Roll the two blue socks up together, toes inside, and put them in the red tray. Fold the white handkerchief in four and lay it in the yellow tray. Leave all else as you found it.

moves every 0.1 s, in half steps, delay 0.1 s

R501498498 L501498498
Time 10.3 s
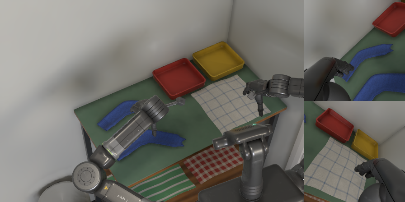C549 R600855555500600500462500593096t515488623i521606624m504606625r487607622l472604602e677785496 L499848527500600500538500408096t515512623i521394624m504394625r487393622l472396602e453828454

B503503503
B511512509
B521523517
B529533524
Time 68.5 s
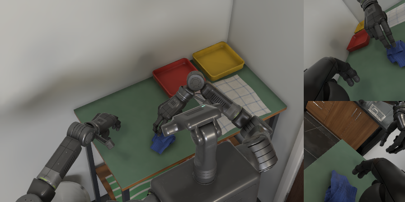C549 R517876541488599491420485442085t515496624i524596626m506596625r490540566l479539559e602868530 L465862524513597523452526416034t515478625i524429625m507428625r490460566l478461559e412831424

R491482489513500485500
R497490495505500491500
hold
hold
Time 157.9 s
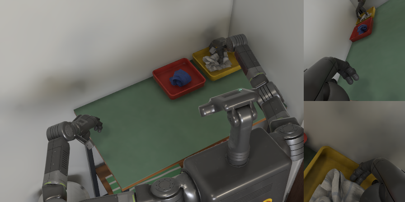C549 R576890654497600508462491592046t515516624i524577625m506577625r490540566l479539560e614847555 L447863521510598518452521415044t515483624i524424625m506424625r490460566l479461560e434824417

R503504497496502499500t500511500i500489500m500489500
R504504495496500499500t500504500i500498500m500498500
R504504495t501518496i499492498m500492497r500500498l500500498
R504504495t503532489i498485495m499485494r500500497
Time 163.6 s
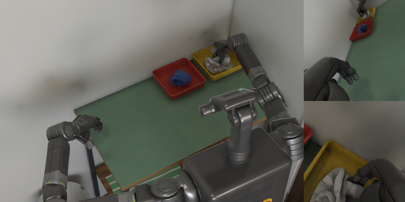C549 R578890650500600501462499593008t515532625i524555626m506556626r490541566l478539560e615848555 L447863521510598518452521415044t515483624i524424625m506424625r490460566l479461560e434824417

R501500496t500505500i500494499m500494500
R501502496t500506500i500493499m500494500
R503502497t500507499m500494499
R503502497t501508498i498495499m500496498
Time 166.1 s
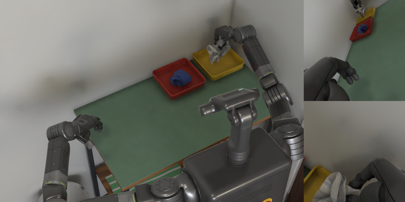C549 R576867652490598519453478585001t515534626i524549625m509551627r490544556l478542551e623848554 L447862521510598518452521415044t515483624i524424625m506424625r490460566l479461560e434824417

R499486502
hold
hold
hold
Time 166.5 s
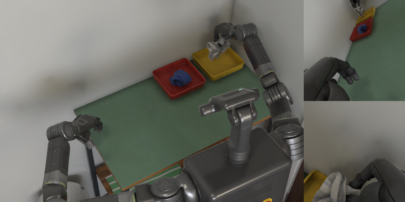C549 R575865653488597521452476584001t515534626i524549625m509551627r490544556l478542551e623847555 L447863522510598518452521415044t515483624i524424625m506424625r490460566l479461560e434824417

hold
hold
hold
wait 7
R498496483
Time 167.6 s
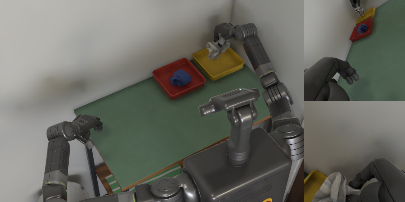C549 R575865653488597521452476584001t515534626i524549625m509551627r490544556l478542551e623847555 L447863522510598518452521415044t515483624i524424625m506424625r490460566l479461560e434824417

R495496465
R489498441498500499500e534530480
R483498419
R479498405498498499500
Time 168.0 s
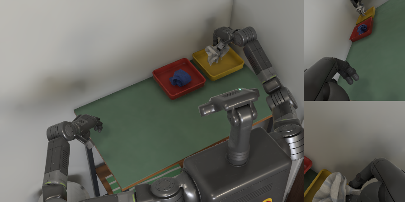C549 R573865644488597521452476584001t515534626i524549625m509551627r490544556l478542551e627852552 L447863522510598518452521415044t515483624i524424625m506424625r490460566l479461560e434824417

R476498398496498499500
R477498396
R477500396496498499500 L504498499
R472500397 L518498503
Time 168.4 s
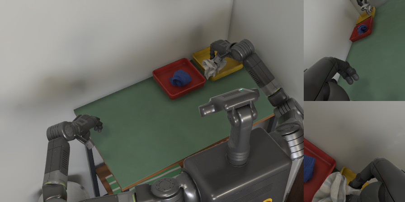C549 R568865622489597519451478584001t515534626i524549625m509551627r490544556l478542551e635860546 L447862521510598518452521415044t515483624i524424625m506424625r490460566l479461560e434824417

R466500399496500499500 L534498505501502498500
R461502402497500497500 L554498509502502499500
R454504404497498497500 L570498511502504499500
R451506406494500498500 L581498514502504499500
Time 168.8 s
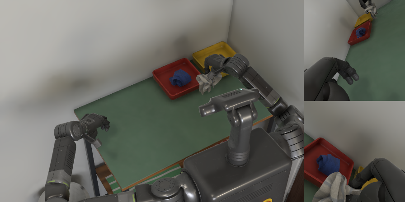C549 R560866601490598518450480584001t515534626i524549625m509551627r490544556l478542551e636865541 L456863523511598519451522416044t515483624i524424625m506424625r490460566l479461560e434824418

R451504408494500498500 L585498515502504499500
R452504410 L583496515502504499500e498502529
R450504409497500497500 L584496513502504499500e498500531
R451504408 L586498513502506499500
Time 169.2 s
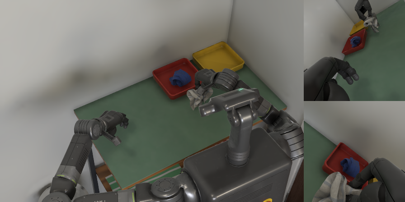C549 R550867581491598515450483585001t515534626i524549625m509551627r490544556l478542551e629870539 L473862527513597520449524418044t515483624i524424625m506424625r490460566l479461560e433826423

R452506410496498499500 L583498515502506499500
R457512424494498498500 L572498511502504499500
R460522441493500496500 L558498510502502499500
R468534466493500496500 L536498506
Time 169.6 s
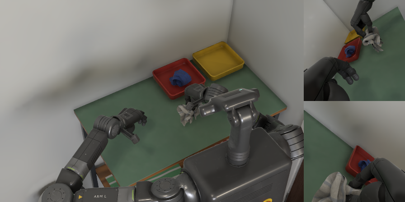C549 R539870563493599512449486585001t515534626i524549625m509551627r490544556l478542551e618874537 L490863529514597521446525420044t515483624i524424625m506424625r490460566l479461560e433827431

R477544487491500495500 L520498501
R482548503491500495500
R484548512491500495500
R486542519493500496500
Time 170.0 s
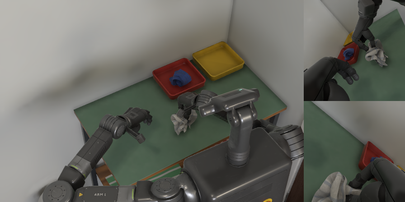C549 R534879561497600506449494586001t515534626i524549625m509551627r490544556l478542551e613877534 L493863530515597521446526420044t515483624i524424625m506424625r490460566l479461560e434828434

R488536522
R488532522498500499500
R490528520498500499500
R492518514498500499500
